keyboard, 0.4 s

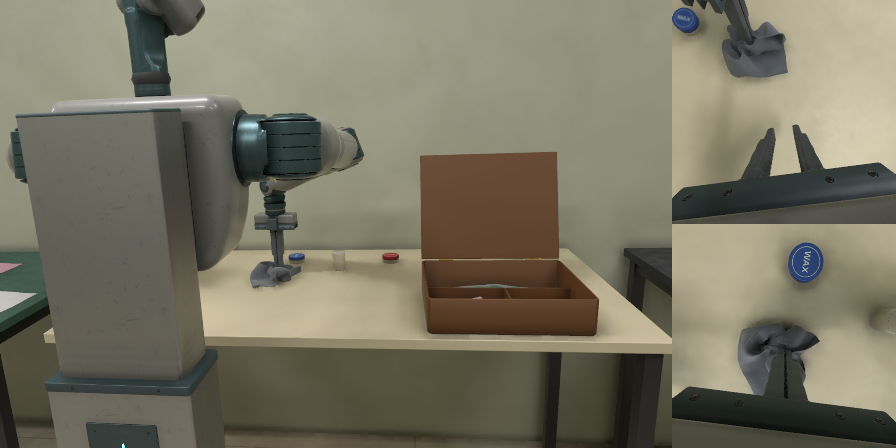R -203 491 1577, 0 100 0, 98 0 -20, 2. L -425 434 1486, 24 97 -3, 17 -7 -98, 33. Base. Camera 535, -1 23 97, 100 4 0

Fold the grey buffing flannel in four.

R> d4 r19 s4 e3
